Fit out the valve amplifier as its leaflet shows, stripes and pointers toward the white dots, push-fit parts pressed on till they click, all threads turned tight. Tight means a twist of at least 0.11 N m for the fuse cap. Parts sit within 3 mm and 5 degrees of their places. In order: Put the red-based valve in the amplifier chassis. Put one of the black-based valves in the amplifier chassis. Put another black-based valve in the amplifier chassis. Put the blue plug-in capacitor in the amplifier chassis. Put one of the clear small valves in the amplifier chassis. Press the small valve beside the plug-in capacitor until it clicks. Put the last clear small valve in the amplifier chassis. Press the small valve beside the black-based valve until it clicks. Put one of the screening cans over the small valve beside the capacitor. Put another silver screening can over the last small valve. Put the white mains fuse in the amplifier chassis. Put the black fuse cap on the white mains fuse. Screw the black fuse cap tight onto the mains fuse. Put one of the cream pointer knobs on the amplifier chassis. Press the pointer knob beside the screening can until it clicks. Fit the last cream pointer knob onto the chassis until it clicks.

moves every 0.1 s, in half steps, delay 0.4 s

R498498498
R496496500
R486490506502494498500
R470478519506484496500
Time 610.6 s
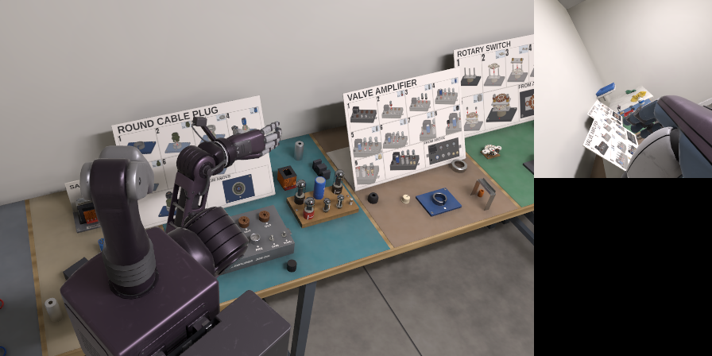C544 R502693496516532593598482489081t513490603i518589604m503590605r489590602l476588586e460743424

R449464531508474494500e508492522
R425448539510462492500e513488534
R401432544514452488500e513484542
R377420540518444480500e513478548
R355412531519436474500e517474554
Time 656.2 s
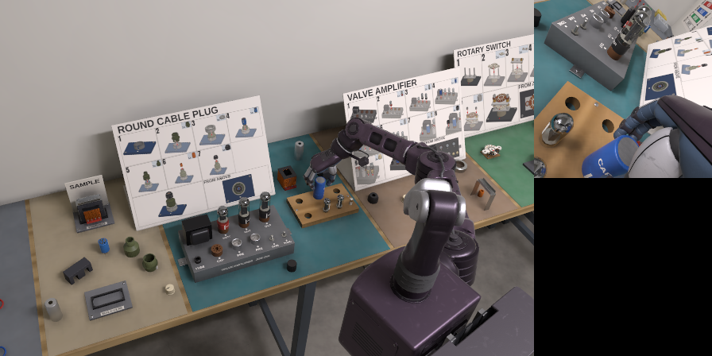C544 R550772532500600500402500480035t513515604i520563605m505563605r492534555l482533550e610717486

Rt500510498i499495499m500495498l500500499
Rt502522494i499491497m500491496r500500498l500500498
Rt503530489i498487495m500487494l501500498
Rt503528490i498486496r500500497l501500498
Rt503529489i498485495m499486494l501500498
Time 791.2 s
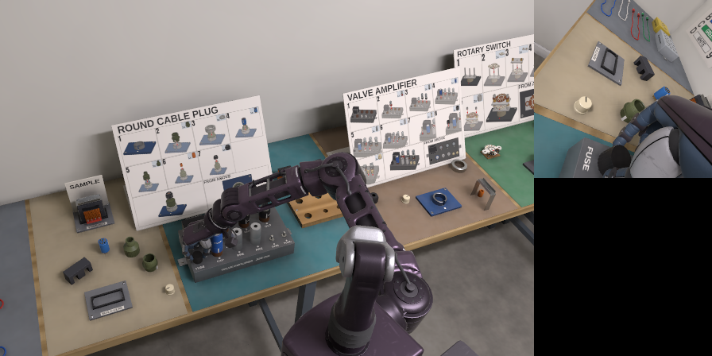C544 R467772464501600501400501497011t511522605i516554605m505538558r492535552l482534547e549699461

Rt493498500i506501500
Rt487503500i512497500
Rt485506500i514494500
Rt490508499i509493499
Rt499510499i501491498
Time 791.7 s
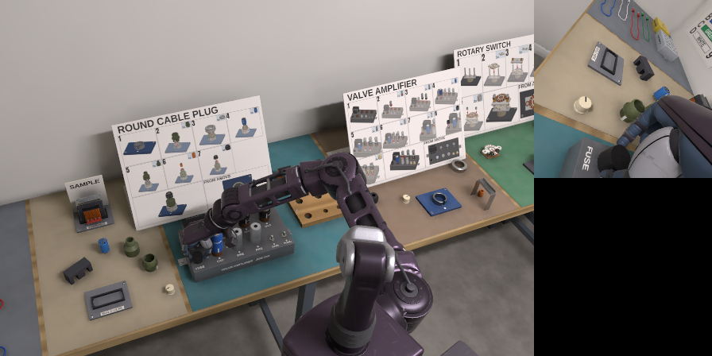C544 R467772464501600501400501497017t514518605i513559606m505538558r492535552l482534547e549699461

Rt507513499i494488497
Rt510513498i492487496
Rt511508500i494491498
Rt512508499i495492497
Ri495491496
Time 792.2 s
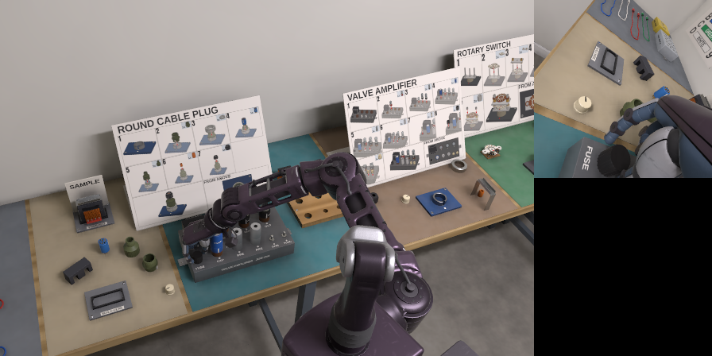C544 R467772464501600501400501497006t498526605i527551605m505538558r492535552l482534547e549699461

Rt511510498i494491496
Rt512511497i494491496
Rt512512496i494490496
Ri495489496
Rt509514496
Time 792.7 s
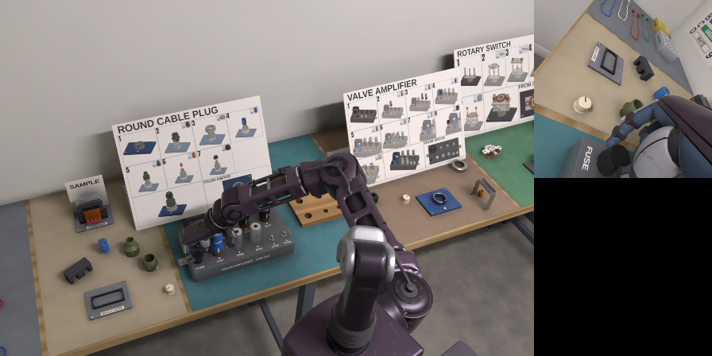C544 R467772464501600501400501497006t503525605i523550605m505538558r492535552l482534547e549699461

hold
Rt502499499i498501500
Rt501496499i498504500
Rt500496499i498504499
Rt496497500i504503500
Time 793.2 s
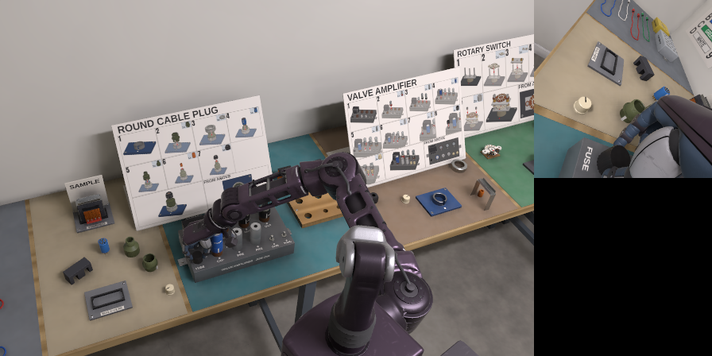C544 R467772464501600501400501497011t512522605i514554606m505538558r492535552l482534547e549699461

Rt489501500i510499500
Rt485505500i514495500
Rt487507500i512493500
Rt495509500i504492499
Rt505512500i497489498
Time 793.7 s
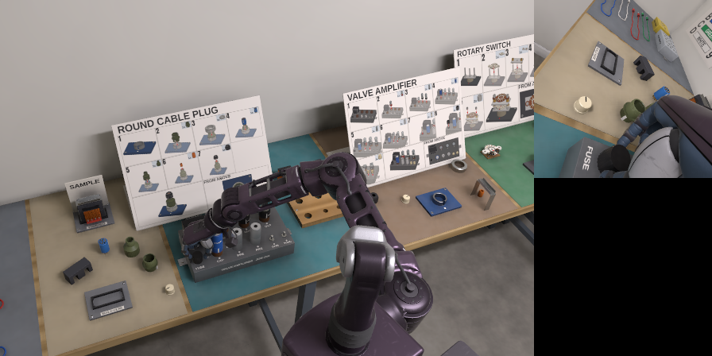C544 R467772464501600501400501497017t513518604i513559605m505538558r492535552l482534547e549699461

Rt511514499i493487496
Rt512509499i494490497
hold
Rt511508498i494491496
Rt511509498i494491496
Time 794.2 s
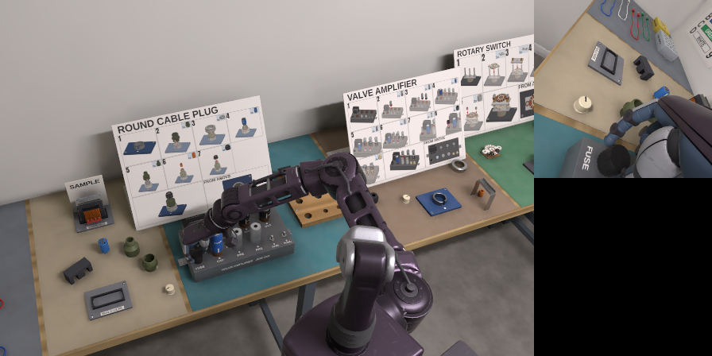C544 R467772464501600501400501497004t498527605i526550605m505538558r492535552l482534547e549699461

Rt511510497i493491496
Rt511511497i493491496
Rt512512496i494490496
Rt511513496i496488496
Rt510514496
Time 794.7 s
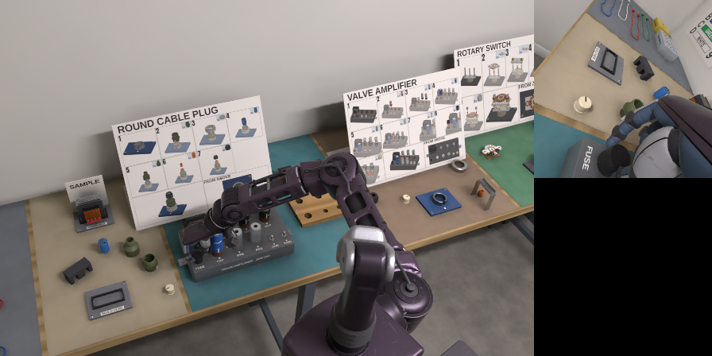C544 R467772464501600501400501497006t503525605i523550605m505538558r492535552l482534547e549699461

Rt506500500i497501500
Rt505497500i497504500
Rt504496500i498505500
Rt499497499i501503499
Rt492499500i508500500
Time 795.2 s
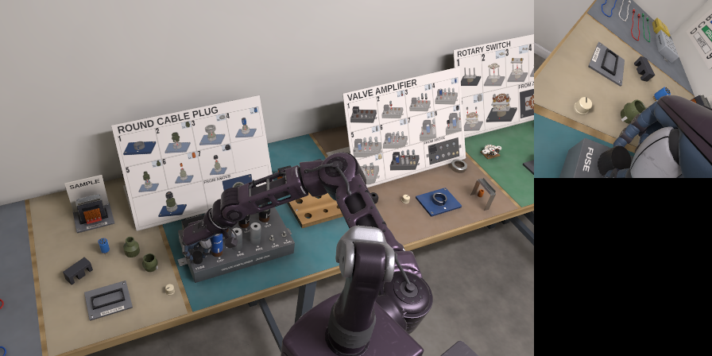C544 R467772463501600501400501496011t509522605i515554606m505538558r492535552l482534547e549699461

Rt486503500i513496500
Rt485507500i513493500
Rt492508500i508492499
Rt501511499i499491498
Rt509513499i494488497
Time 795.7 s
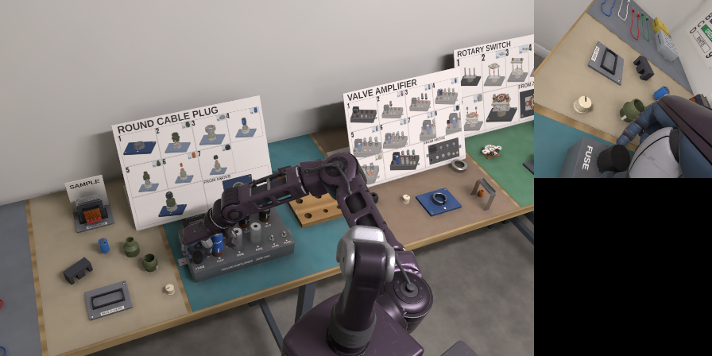C544 R467772464501600501400501497017t511518604i515559605m505538558r492535552l482534547e549699461

Rt511513498i493488496
Rt511508499i494491497
Rt511508499
Rt512508498i494492496
Rt513509498i494491496
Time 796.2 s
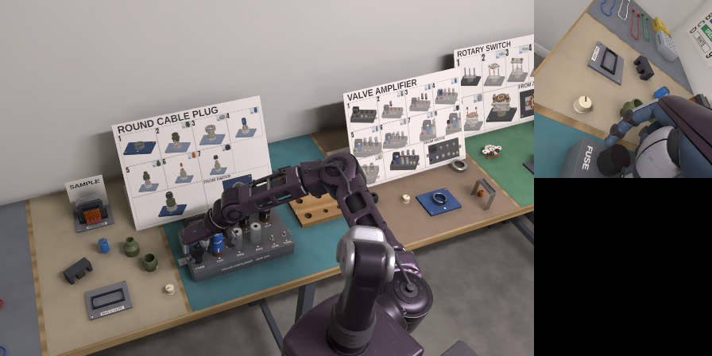C544 R467772464501600501400501497003t499527605i525549605m505538558r492535552l482534547e549699461

Rt514510497i494491496
Rt514511497i494491496
Rt514512497i494491497
Rt514513497
hold
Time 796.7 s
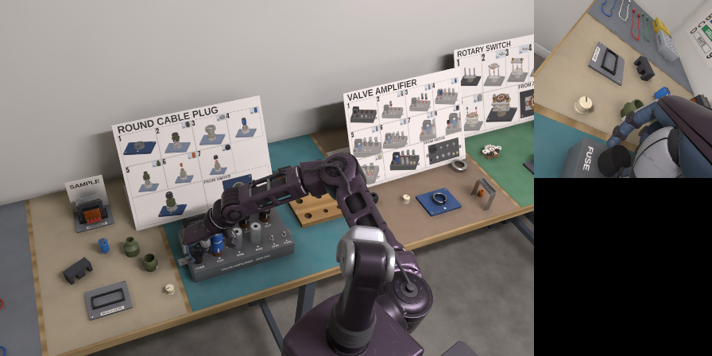C544 R467772463501600501400501497006t501526604i522550605m505538558r492535552l482534547e549699461

Rt509497500i497503500
Rt509494500i497506500
Rt506495500i498505499
Rt496498500i504502499
Rt488502500i511498500
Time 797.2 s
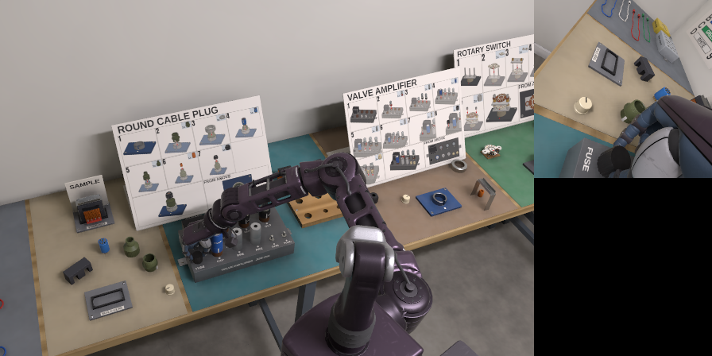C544 R467772463500600501400501496010t505523604i515554606m505538558r492535552l482534547e549699461

Rt485506500i514494500
Rt490508500i511492500
Rt498509500i503491499
Rt506512500i495489498
Rt510513498i492487496
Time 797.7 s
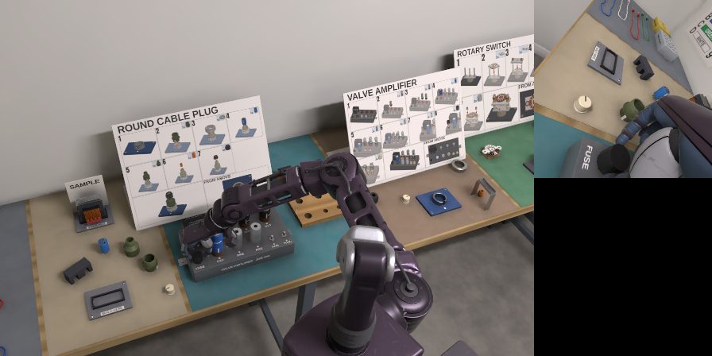C544 R467772464501600501400501497017t507518605i517559605m505538558r492535552l482534547e549699461

Rt511508499i494491497
Rt511508499
Rt512508499i495491497
Rt512509498i494491496
Rt513509498
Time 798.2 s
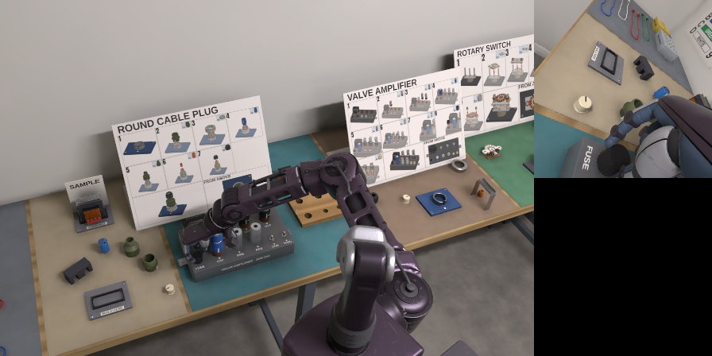C544 R467772464501600501400501497003t500528605i525549605m505538558r492535552l482534547e549699461

Rt514510497i494491496
Rt514511497i494491496
Rt515512497
hold
Rt510512497i498491497
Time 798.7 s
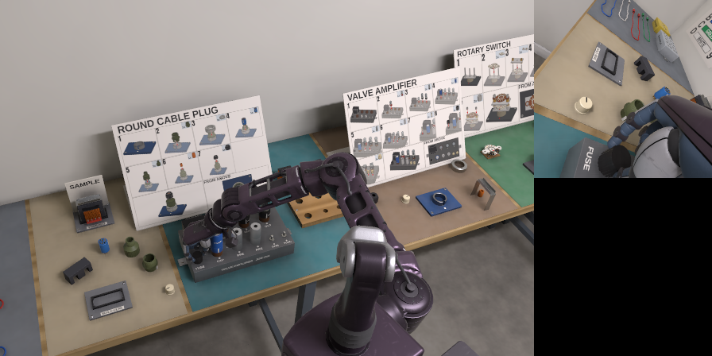C544 R467772463501600501400501497006t501525604i521550605m505538558r492535552l482534547e549699461

Rt509504499i497498499
Rt509496500i496506500
Rt509495500i496508500
Ri498506500
Rt500497500
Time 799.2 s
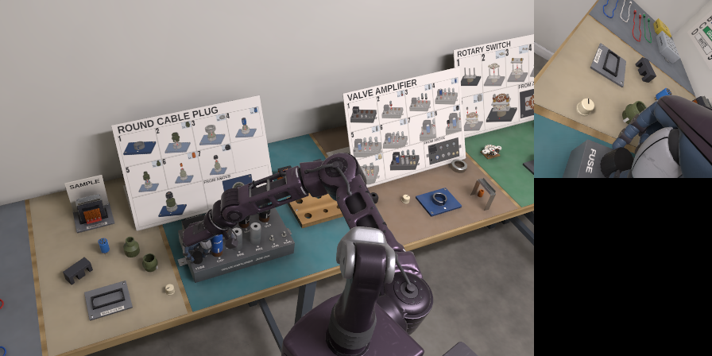C544 R467772463501600501400501496009t504523604i516552605m505538558r492535552l482534547e549699461

hold
Ri501500500
Rt500501500i500501500m500500501
Ri500501500m500500502r500500502l500499502
Rt500501500
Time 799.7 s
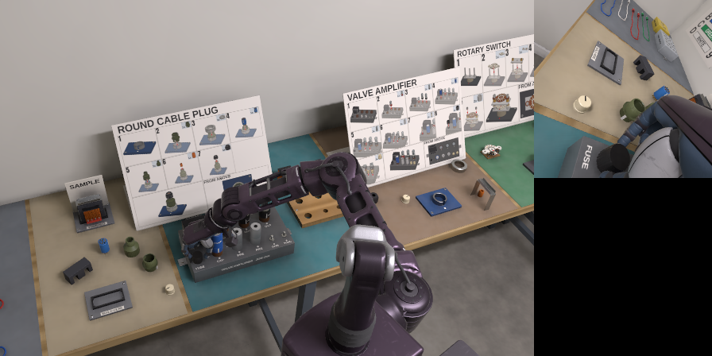C544 R467772464501600501400501497018t514517604i512560605m505538558r492535552l482534547e549699461

R500496498i500501500m500500502l501499503
R500488496r500499502
R498478496t499497500i500503500
R498466492500504502500m500500501
R496462488500512504500
R492480478502522506500m500499501e492462492
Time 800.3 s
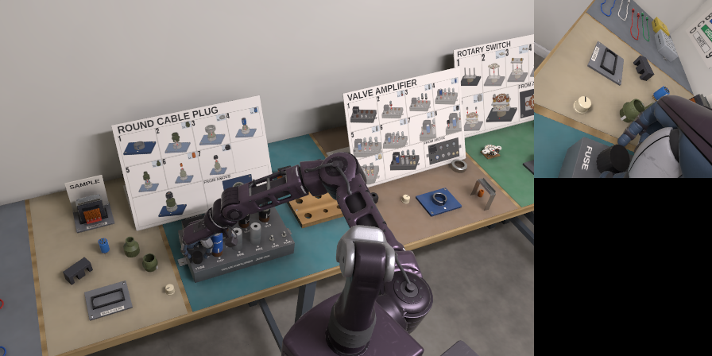C544 R467771464501600501400501497019t513518604i512561605m505537560r492535554l482533550e549699461

R485500466504530508500e488484494
R483514458502532510500
R481516460502536512500
R481516460502538510500
R481514460500540508500
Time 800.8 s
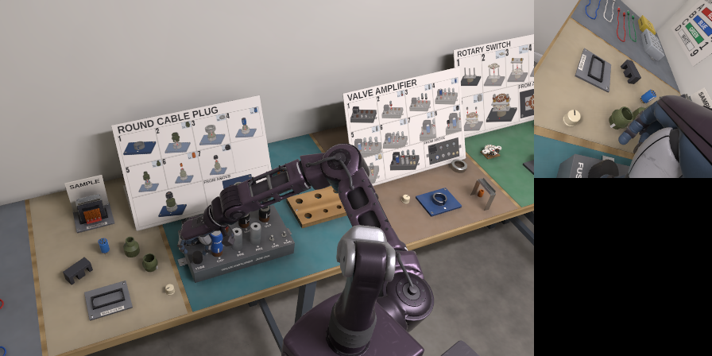C544 R465765461498600502400497508023t512515604i512564605m505537562r492534555l483533550e549692460

R479514458498538506500
R479516460496538504500e456528487
R479518464496538500500e450522481
R479522468496536498500
R478528484496530498500
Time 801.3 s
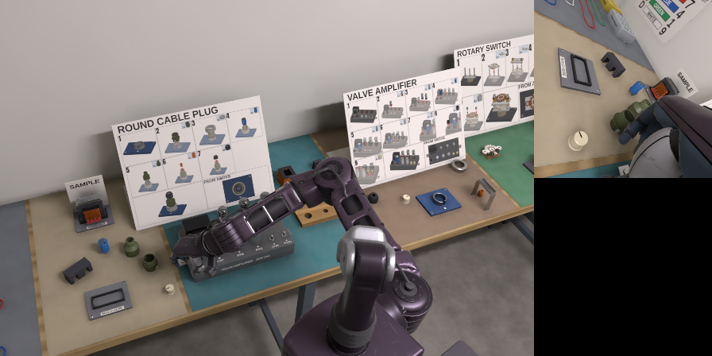C544 R461769451491599505409490540023t512515604i512564605m505537562r492534555l483533550e546701461

R478532502496522498500
R482526512498512500500
R488518514
R494508510500500500500
hold
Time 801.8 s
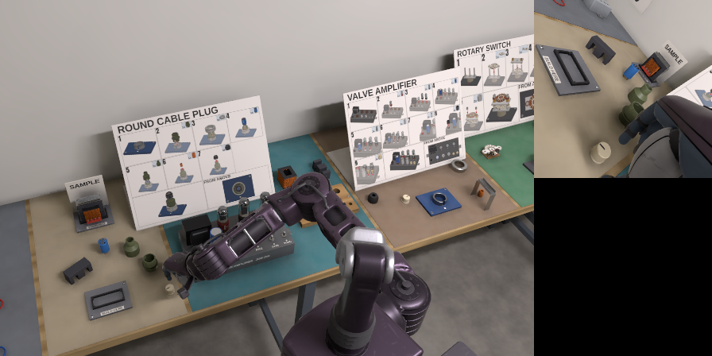C544 R455775444493600504425492566023t512515604i512564605m505537562r492534555l483533550e534709456

hold
hold
R498500498500502498500
R496502498498506496500
R490504500496508494500
R488508500496510492500
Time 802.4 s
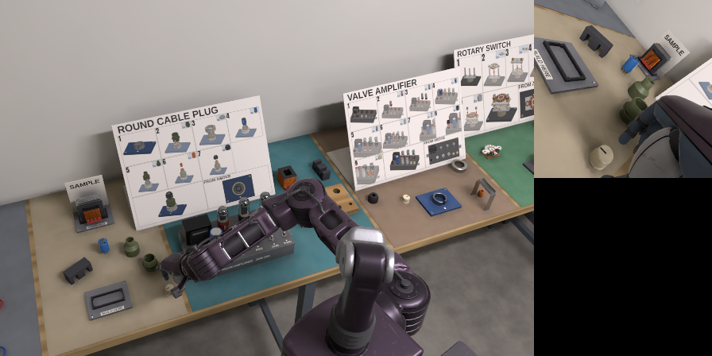C544 R453779447493600503427493568023t512515604i512564605m505537562r492534555l483533550e532712455

R488516500498510492500
R492524498498508494500t500505500i500495500
R496524498
R500520498i500495500
Rt500504500i500495500
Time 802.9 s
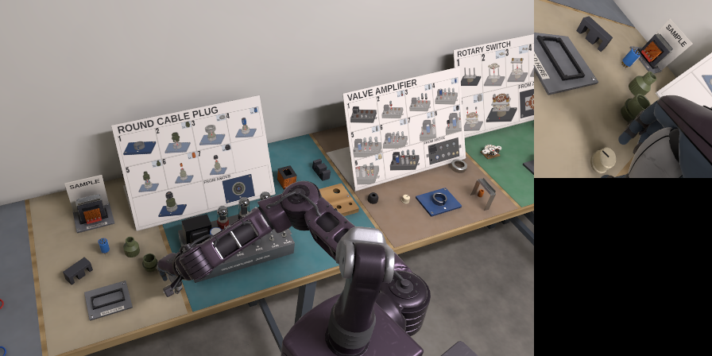C544 R451780448498600501432498573023t512515604i512564605m505537562r492534555l483533550e529713453

R500502498i500495500
Rt500503500i500495500
Rt500503500i500495500
Rt500503500i500495500
Rt500501500i500498499
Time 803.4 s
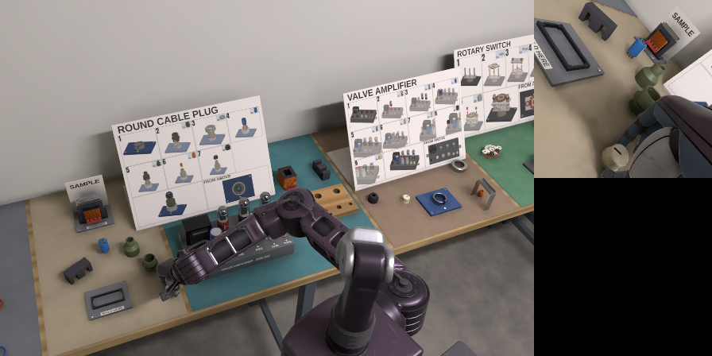C544 R450785448500600500434500575014t512521604i513557605m505536562r492534555l483533550e527716451

Rt500505499i501494498r500500499l500500499
Rt501510498i502490497m500500497r500500497l500500498
Rt501512497i502489497
Rl501500498
Rt501512496i501488496m500500497r499500498l501500498
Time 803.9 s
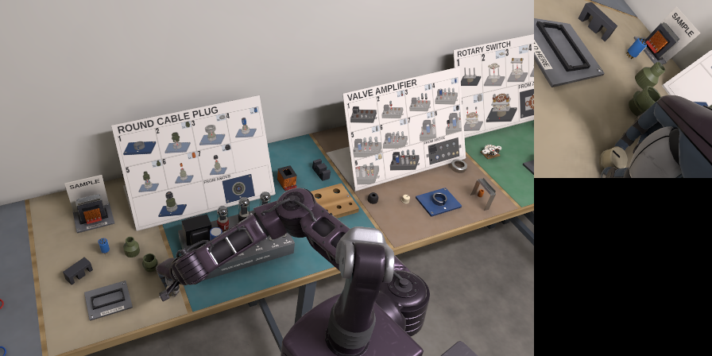C544 R450785448500600500434500575010t513522605i513553605m505536562r492534555l483533550e527716451

R500500498500496500500t501512497r499500498e498490500
R500500498500486500500i502488496m500500497r500500498l500500498e504490504
R500498498500472500500
R502498498500454500500m500500497r500500498l500500498
R500498498500438500500
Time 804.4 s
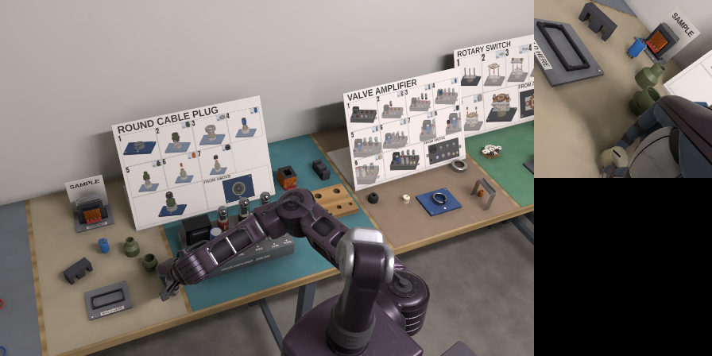C544 R450785448500600500433500575008t513524604i513552605m506537558r492534552l483533547e527716451

R500500498500424500500e518474514
R500500498500424500500m500501498r500501498l500501499
R500498496500434500500
R500498498500442500500
R498498498502446500500e506514502
